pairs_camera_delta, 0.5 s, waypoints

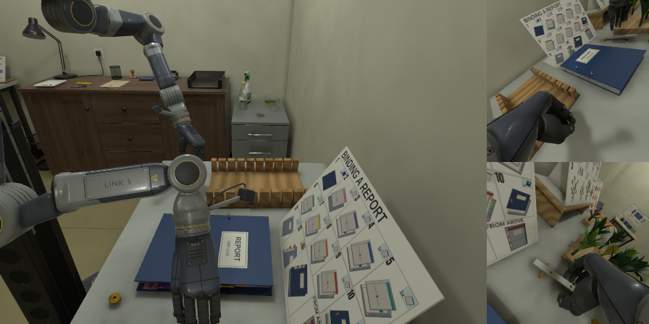R -62 257 500, -1 88 48, 21 47 -86, 32, tips 15 24 124, 21 70 125, 4 71 125, -13 71 122, -27 73 109. L -189 12 943, -20 94 27, -88 -30 37, 0, tips 15 -42 124, 22 -51 126, 4 -49 125, -12 -51 122, -28 -53 109. Base. Camera 561, 1 -88 -48

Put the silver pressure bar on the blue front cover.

R: position x=-2 y=-5 z=+3 rotation rx=-0.3 ry=+0.0 rz=-0.1 grip=-1 thumb thumb_x=+0 thumb_y=+0 thumb_z=+0 index index_x=+0 index_y=+0 index_z=+0 ring ring_x=+0 ring_y=+1 ring_z=+0 little little_x=+0 little_y=+0 little_z=+0 | L: position x=-1 y=-2 z=+5 rotation rx=-0.2 ry=+0.0 rz=-0.2 grip=+1 thumb thumb_x=+1 thumb_y=-3 thumb_z=+0 index index_x=+0 index_y=+2 index_z=-1 middle middle_x=+0 middle_y=+0 middle_z=+0 little little_x=+0 little_y=+0 little_z=+0 | base forward=+1 left=-8 turn_left=-1.6
